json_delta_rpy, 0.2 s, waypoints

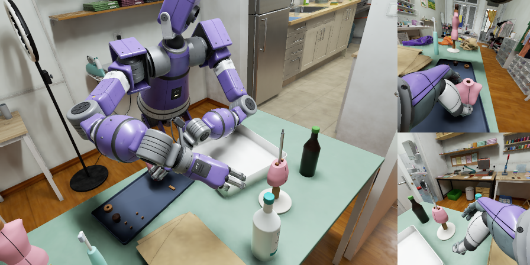R 624 -147 196, -21 61 -77, 94 33 0, 69, tips 15 5 124, 24 88 125, 6 89 125, -10 40 66. L 310 -248 54, -56 -36 -75, -54 84 0, 42, tips 15 -18 124, 21 -75 125, 4 -75 126, -12 -70 122. Base. Camera 1019 -438 661, -73 40 -55, 53 84 -9

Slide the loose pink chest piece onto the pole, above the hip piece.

{"right": {"position": {"x": 0.0, "y": 0.1, "z": 0.1}, "thumb": {"thumb_x": -0.8, "thumb_y": 0.3, "thumb_z": 0.0}, "ring": {"ring_x": 0.0, "ring_y": 0.0, "ring_z": 0.1}}, "left": {"position": {"x": 0.5, "y": -0.3, "z": 13.3}, "grip": 0.27, "thumb": {"thumb_x": 0.8, "thumb_y": -10.6, "thumb_z": -1.2}, "index": {"index_x": -0.1, "index_y": 7.6, "index_z": -0.9}, "middle": {"middle_x": 0.1, "middle_y": 5.8, "middle_z": -1.0}, "ring": {"ring_x": 0.0, "ring_y": 2.0, "ring_z": -0.1}}, "base": {"forward": 0.0, "left": -0.1, "turn_left": 0.0}}
